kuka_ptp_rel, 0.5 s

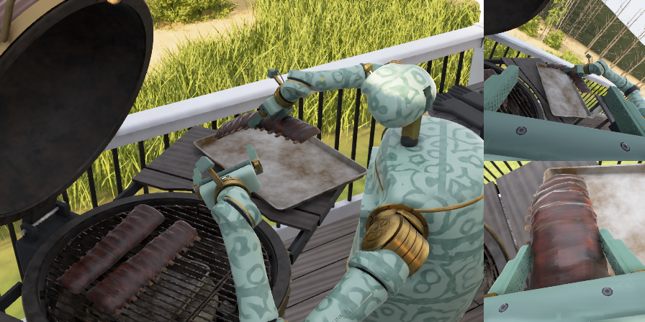R joints 103 85 -97 117 -147 83 39, 483 -481 196, 59 -27 -76, -42 -91 0, 83. L joints 48 50 -4 126 -92 69 -6, 407 165 435, 38 -92 -8, -85 -38 37, 110. Torso joints 424. Camera 58 1274 1155, 23 -82 -52, -97 -26 -2

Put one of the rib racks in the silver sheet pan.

R: PTP_REL {A1 -1.92, A2 2.51, A3 1.57, A4 -7.44, A5 -2.82, A6 3.05, A7 2.06}
R: GRIP(78.1)
L: PTP_REL {A1 -0.10, A2 0.03, A3 0.10, A4 -0.03, A5 0.09, A6 0.02, A7 -0.10}
